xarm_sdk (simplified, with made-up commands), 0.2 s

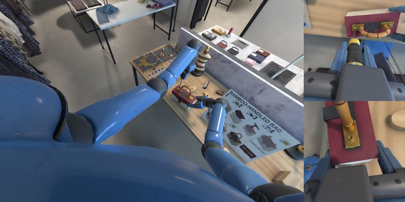R 613 -146 944, 31 62 -72, 90 -44 0, 83. L 677 -21 1132, 0 0 -100, -66 -75 0, 30. Base. Head 18 60. Camera 94 21 1719, 47 15 -87, 31 -95 0
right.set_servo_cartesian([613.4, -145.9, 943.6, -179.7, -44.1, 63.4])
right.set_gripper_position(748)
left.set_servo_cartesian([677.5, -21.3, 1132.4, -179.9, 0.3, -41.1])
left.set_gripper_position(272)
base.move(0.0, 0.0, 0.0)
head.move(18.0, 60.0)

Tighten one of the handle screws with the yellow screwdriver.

right.set_servo_cartesian([613.6, -145.8, 943.4, -179.8, -44.0, 63.4])
right.set_gripper_position(705)
left.set_servo_cartesian([677.5, -20.4, 1133.0, -179.9, 0.3, -13.1])
left.set_gripper_position(3)
base.move(0.0, -0.1, 0.0)
head.move(17.9, 60.0)
